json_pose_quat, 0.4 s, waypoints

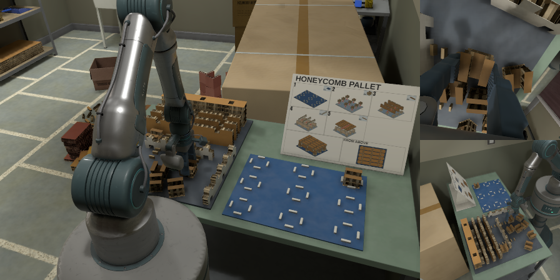R 321 -319 49, 0 0 -100, -61 79 0, 54. Base. Camera -543 114 872, 69 -43 -58, -56 -83 -5
{"arm": {"position": [0.321, -0.319, 0.049], "rotation": [0.000, 0.322, -0.947, -0.001], "gripper": 0.054}, "base": [0.000, 0.000, 0.000]}

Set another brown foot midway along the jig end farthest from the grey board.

{"arm": {"position": [0.278, -0.351, 0.097], "gripper": 0.048}}
